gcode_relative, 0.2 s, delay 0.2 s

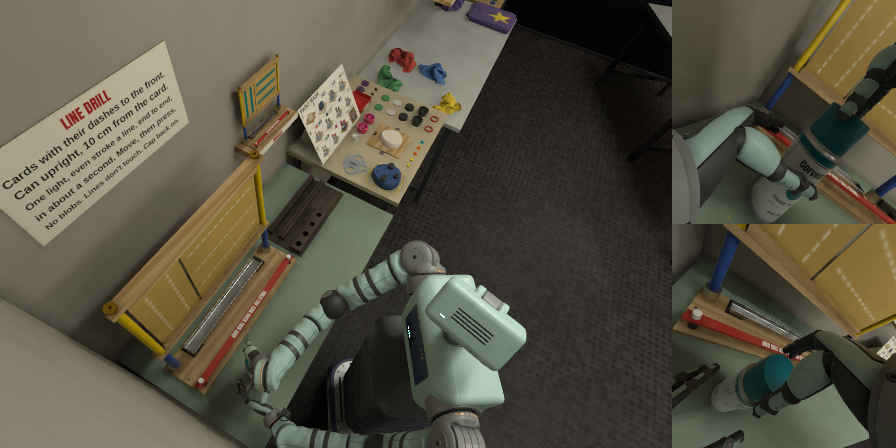R 538 -27 207, 0 0 -100, 50 -86 0, 79, tips 13 -5 105, 18 85 105, 3 88 106. L 533 18 127, 8 -99 -10, -100 -8 0, 81, tips 12 10 103, 18 -89 104, 4 -89 106. Base. Camera 409 261 1481, -11 -54 -84, -99 4 10

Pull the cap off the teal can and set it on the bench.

T1 G91 G1 X0.1 Y0.0 Z-4.0 A0.0 B0.0 C0.0 S70.8
T1 M100 (thumb) -0.3 4.3 0.0
T1 M100 (index) 0.0 -2.9 0.5
T1 M100 (middle) 0.0 -4.1 -0.1
